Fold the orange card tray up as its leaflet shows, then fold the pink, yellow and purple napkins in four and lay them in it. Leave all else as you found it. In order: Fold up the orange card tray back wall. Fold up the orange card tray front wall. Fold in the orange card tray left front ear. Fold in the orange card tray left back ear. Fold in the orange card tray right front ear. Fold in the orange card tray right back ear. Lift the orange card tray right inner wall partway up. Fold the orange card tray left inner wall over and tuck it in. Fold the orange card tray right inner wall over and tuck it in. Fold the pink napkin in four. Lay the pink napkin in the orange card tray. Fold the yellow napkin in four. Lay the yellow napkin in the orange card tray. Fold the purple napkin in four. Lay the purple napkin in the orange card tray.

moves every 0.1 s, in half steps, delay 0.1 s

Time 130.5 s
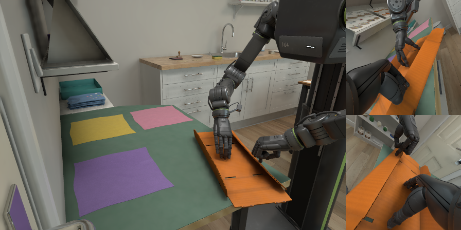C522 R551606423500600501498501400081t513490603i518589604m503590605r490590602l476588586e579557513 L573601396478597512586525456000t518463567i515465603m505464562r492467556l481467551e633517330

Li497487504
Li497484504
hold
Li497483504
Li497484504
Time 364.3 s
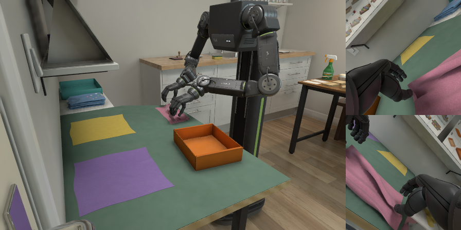C522 R497598549471595486415468459029t513518604i518560605m504560605r489561602l477562592e537556640 L507598496470594486586533539030t513482604i517439606m503440606r489439602l477438592e609560480

hold
hold
hold
hold
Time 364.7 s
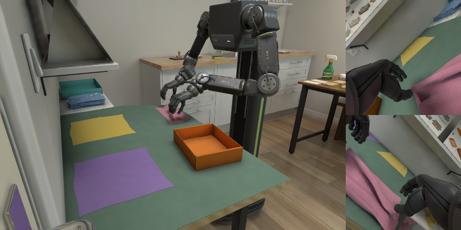C522 R496596549472595486415469458029t513519604i518560605m504560605r489561602l477562592e536555640 L506596496471595487587531539029t513482604i517440605m503440606r489439602l477438592e608560479

R487504492 L484500499
R473506484500502500500 L467498495
R464508478 L454498494502500500500
R462510478 L454502494
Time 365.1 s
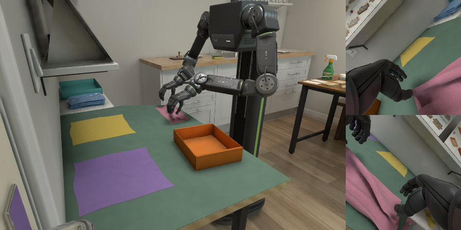C522 R493596547473595487414469458029t513519604i518560605m504560605r489561602l477562592e535555639 L503596496471595487587531539029t513482604i517440605m503440606r489439602l477438592e606560480

R468522481 L464522494e465502506
R477532484 L477540498e475502510
R488534490 L496544503e491504510
R497530496 L511536506
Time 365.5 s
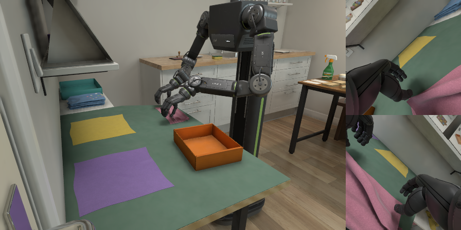C522 R487601544472595487414469459029t513519604i518560605m504560605r489561602l477562592e533557634 L497600495472595488587531539029t513482604i517440605m503440606r489439602l477438592e600561481

R504522501 L522524510
R507514503 L522514510
R505508503 L515508508
hold
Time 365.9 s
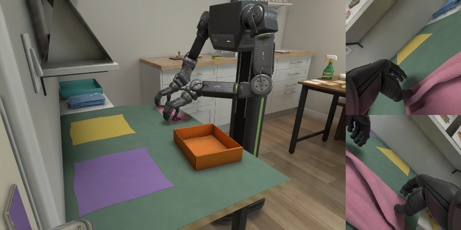C522 R488605544472595486414469459029t513519604i518560605m504560605r489561602l477562592e534557633 L500604496472595488587531539029t513482604i517440605m503440606r489439602l477438592e602562482

hold
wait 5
R500500500 L502500500
R500502500 L500502500
hold
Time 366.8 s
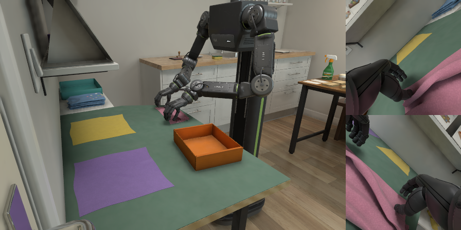C522 R487605544472595487414469459029t513519604i518560605m504560605r489561602l477562592e534558633 L500605496472595488587531539029t513482604i517440605m503440606r489439602l477438592e603562483

R502502500 L500502500
L500504500
Lt500499501
hold
hold
